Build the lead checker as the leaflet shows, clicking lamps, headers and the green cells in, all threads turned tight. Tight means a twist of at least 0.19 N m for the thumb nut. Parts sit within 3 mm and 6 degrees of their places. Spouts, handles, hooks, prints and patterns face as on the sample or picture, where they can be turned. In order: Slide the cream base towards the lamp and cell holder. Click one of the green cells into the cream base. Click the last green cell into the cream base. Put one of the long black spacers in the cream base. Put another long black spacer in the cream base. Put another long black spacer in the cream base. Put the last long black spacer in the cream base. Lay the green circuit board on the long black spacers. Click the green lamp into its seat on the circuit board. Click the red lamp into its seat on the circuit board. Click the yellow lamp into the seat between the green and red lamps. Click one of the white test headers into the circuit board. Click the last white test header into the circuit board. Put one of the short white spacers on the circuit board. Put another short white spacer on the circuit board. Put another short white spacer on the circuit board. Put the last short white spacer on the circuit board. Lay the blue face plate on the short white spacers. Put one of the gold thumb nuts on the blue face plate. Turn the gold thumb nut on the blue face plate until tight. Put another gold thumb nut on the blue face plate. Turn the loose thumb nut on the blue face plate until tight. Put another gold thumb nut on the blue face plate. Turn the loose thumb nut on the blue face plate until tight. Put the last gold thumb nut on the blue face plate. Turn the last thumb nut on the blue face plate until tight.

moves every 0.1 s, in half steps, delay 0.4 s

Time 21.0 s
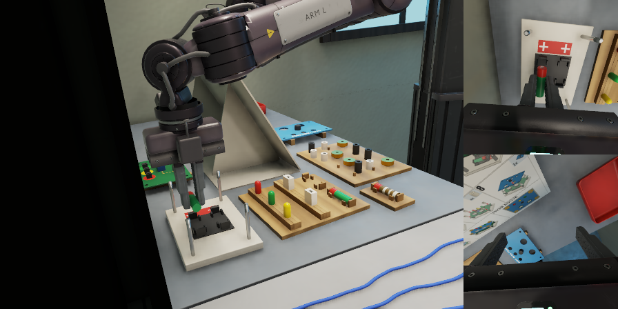C521 R504531514500600500511500599110e591498523 L478568372500600500594500534013e560492401

hold
L502506502
hold
hold
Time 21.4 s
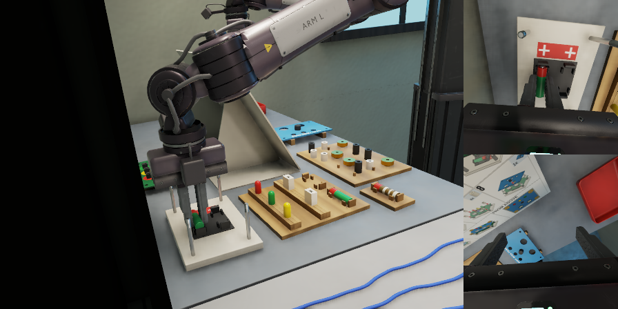C521 R504531514500600500511500599110e591498523 L478576372500600500594500534013e558491399

L502502500500500500510
L502502500500500500507
hold
hold
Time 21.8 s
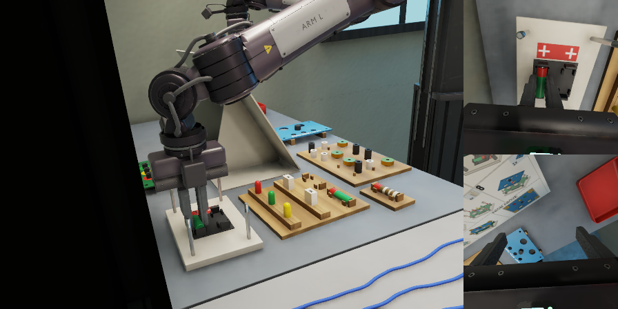C521 R505531514500600500511500599110e591498523 L478577372500600500594500534013e557490398

hold
hold
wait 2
L504494502
L504480504
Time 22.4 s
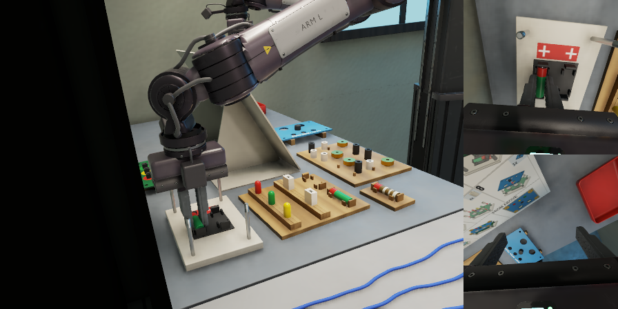C521 R505531514500600500511500599110e591498523 L478577372500600500594500534013e557490398

L504464504
L502470502
L502484502e499502508
hold
